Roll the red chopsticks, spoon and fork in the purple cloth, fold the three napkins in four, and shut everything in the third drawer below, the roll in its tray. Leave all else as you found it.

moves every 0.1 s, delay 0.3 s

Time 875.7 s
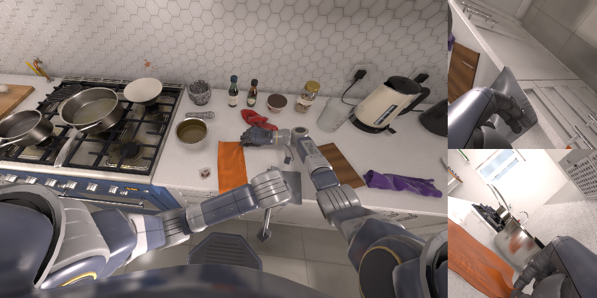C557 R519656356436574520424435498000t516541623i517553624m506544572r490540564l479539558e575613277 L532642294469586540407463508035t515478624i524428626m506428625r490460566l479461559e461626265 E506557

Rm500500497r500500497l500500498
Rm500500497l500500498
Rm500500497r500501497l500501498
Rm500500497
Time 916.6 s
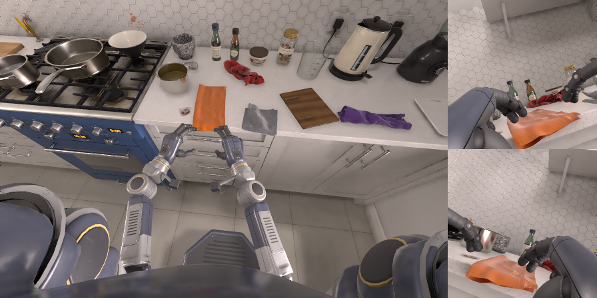C557 R493629341454556569504423564070t515504625i523590626m506589625r490540566l479539560e533623214 L468629343554556563496577436070t515496625i524411626m507411625r490460566l478461560e449624219 E506557

R502503517509500500500t500497500i500499500m500502500r500500501l500500501e479497518 L503508517509500500500t500502500i500500499m500499500r500500501l500500501
R503503517510500500500t500498500i500499500m500501500e482498520 L503507518510500500500i500500499m500499500
R503502516509500499500 L502506517508500499500i500498500
R503502514507500499500 L502505515506500499500t500501500i500500501
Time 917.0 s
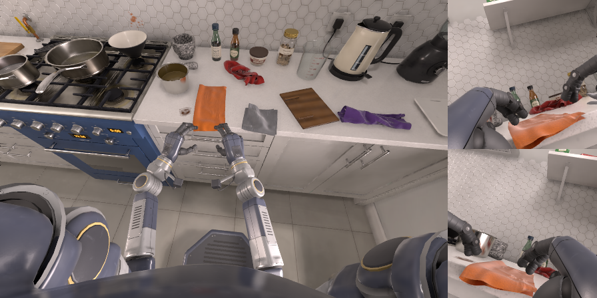C557 R493630347455550574503418557059t515511625i523586626m506584625r490540565l478539558e526622218 L469631348554549568497582443059t515489625i524415626m506415625r490460565l479461559e450625223 E506557

R502500512505500500500t500502500i500499500m500498500 L502503512505500500500
R501499509t500507500i500497500m500496500r500501498l501500498 L502501511t500501500i500501500m500501500
R501499508501500500500t500502500i500499500m500498500r500501500l501500500 L501499510501500500500t500498500
R502499508501500500500t501509499i500495499m500495499r500500498l501500499 L501499510501500500500t501491500i500504500m500505500r500500498l500500499
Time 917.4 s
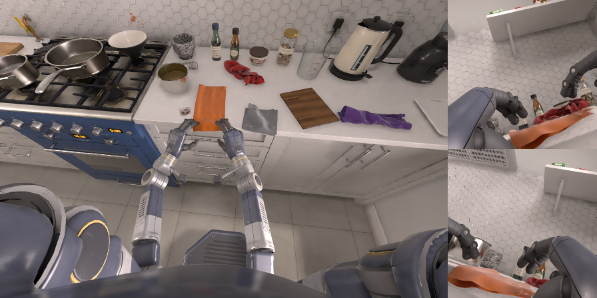C557 R494630354455541580502412547063t515508625i523586626m506586625r490540566l478539560e521622226 L470633356555540573498588453064t515493625i524413626m506414625r490460566l479461559e449628232 E506557

R502499508t500497500i500500499m500501500r500500501l500500501 L501500510t500499500i500501500m500501500r501500500l501500500
R501498508501500500500t500499500i500499500m500499500 L501500510501500500500t500493499i500505500m500505499r500500499l500500499
R500498507502500500500i500499501 L501498509502500500500t500500499i500503500m500502500r500500501l500500501
R500498505i500499500 L501497506t500493500i500503500m500504500r499500500l500500499
